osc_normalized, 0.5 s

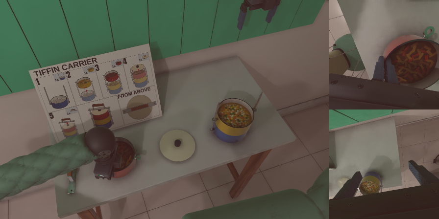R 731 -449 316, 0 0 -100, 0 -100 0, 110. L 468 188 54, 0 0 -100, 89 -46 0, 4. Camera 67 155 918, 55 -21 -81, -35 -94 1

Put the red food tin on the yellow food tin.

[0.001, 0.003, 0.000, 0.000, 0.000, 0.000, -1.00, -0.002, -0.033, 0.141, 0.001, 0.002, 0.005, 1.00]
